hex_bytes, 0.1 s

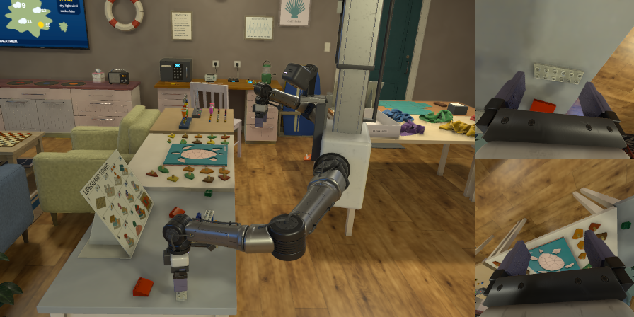R 138 540 1958, 0 100 0, -25 0 -97, 94. L -162 782 991, 1 100 0, 16 0 -99, 94. Base. Camera 832, 1 36 93, 100 -2 0

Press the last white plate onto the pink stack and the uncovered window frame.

8008008008008008000007F881A81B8007F97F6000800800800
